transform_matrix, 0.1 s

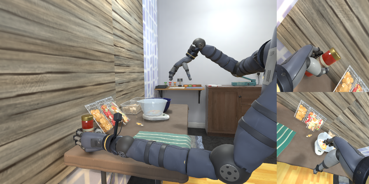R 486 -358 293, 0 0 -100, 100 0 0, 96, tips 15 -12 123, 21 106 124, 4 106 125, -13 107 122, -28 104 102. L 761 157 99, 77 -64 -1, -64 -77 0, 41, tips 15 -18 124, 20 -74 125, 4 -74 125, -13 -76 121, -28 -87 110. Camera 256 674 337, 45 -89 -12, -90 -44 -3
right matrix: 0.000 1.000 -0.001 0.486 1.000 0.000 0.000 -0.358 0.000 -0.001 -1.000 0.293; gripper: 0.096; thumb: 0.015 -0.012 0.123; index: 0.021 0.106 0.124; middle: 0.004 0.106 0.125; ring: -0.013 0.107 0.122; little: -0.028 0.104 0.102
left matrix: 0.003 -0.643 0.765 0.761 -0.004 -0.765 -0.643 0.157 1.000 -0.002 -0.005 0.099; gripper: 0.041; thumb: 0.015 -0.018 0.124; index: 0.020 -0.074 0.125; middle: 0.004 -0.074 0.125; ring: -0.013 -0.076 0.121; little: -0.028 -0.087 0.110

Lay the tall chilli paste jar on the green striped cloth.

right matrix: 0.000 1.000 0.000 0.486 1.000 0.000 0.000 -0.358 0.000 0.000 -1.000 0.293
left matrix: 0.024 -0.657 0.754 0.746 -0.056 -0.753 -0.655 0.153 0.998 -0.027 -0.055 0.117; gripper: 0.026; thumb: 0.018 -0.049 0.116; index: 0.020 -0.055 0.120; middle: 0.004 -0.065 0.122; ring: -0.012 -0.072 0.121; little: -0.028 -0.089 0.110
